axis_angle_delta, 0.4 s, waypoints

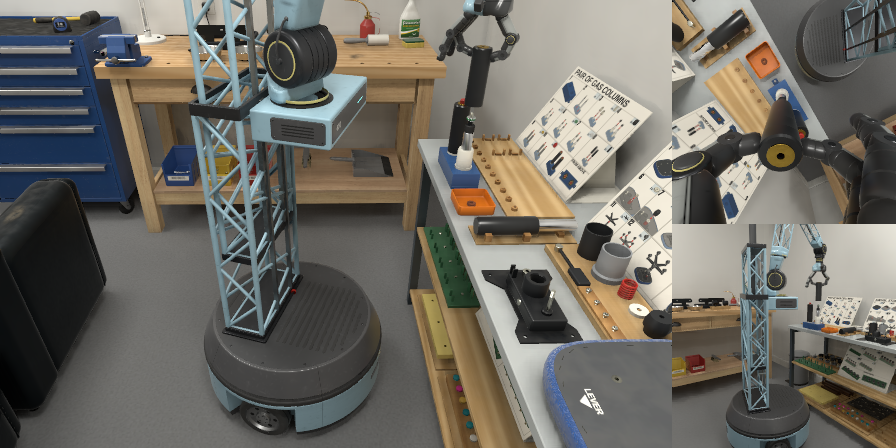R 476 220 1126, 0 1 -100, -96 28 1, 43, tips 0 -38 161, 30 94 176, 0 28 158, -30 94 176. Base. Camera 493 -1124 1450, -24 80 -55, 96 29 1

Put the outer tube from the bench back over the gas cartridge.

position: 0.1 -0.5 -0.4; rotation: -0.77 -0.48 -0.43 0.4; gripper: 2.8; thumb: 0.0 1.3 -0.5; index: 0.0 0.0 0.0; middle: 0.0 -1.9 -0.9; ring: 0.0 0.0 0.0
base: 0.0 0.0 0.0
